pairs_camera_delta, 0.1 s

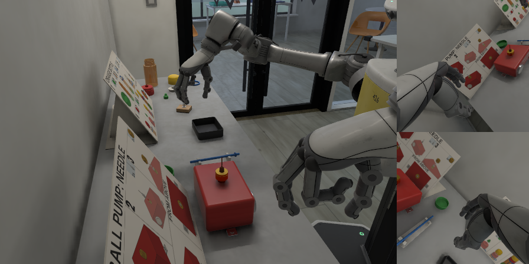R -9 -113 910, 2 87 49, -89 24 -38, 55, tips 13 16 134, 26 87 136, 6 88 135, -11 44 71. L 164 94 374, 3 87 49, 99 6 -16, 59, tips 13 -15 134, 26 -93 135, 6 -88 135, -11 -43 72. Base. Camera 546, -3 -88 -48

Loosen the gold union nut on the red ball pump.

R: position x=+2 y=+1 z=+7 rotation rx=-0.5 ry=-3.1 rz=-1.6 grip=-18 thumb thumb_x=+1 thumb_y=+9 thumb_z=+0 index index_x=+0 index_y=-11 index_z=+0 middle middle_x=+0 middle_y=-11 middle_z=+0 ring ring_x=+0 ring_y=+0 ring_z=+0 | L: position x=+0 y=+0 z=+0 grip=-11 thumb thumb_x=+0 thumb_y=-2 thumb_z=+0 index index_x=+0 index_y=+10 index_z=+0 middle middle_x=+0 middle_y=+5 middle_z=+0 ring ring_x=+0 ring_y=+0 ring_z=+1 | base forward=+0 left=+0 turn_left=+0.0
